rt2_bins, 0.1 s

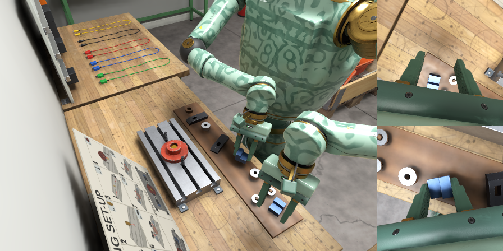R 305 154 53, 32 18 -93, 51 -86 0, 35. L 393 368 127, 29 10 -95, 33 -94 0, 51. Base. Camera 694 545 688, -33 -65 -69, -88 48 -3

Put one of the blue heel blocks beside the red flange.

0 129 126 142 128 128 126 254 128 128 128 128 128 128 137 128 128 128
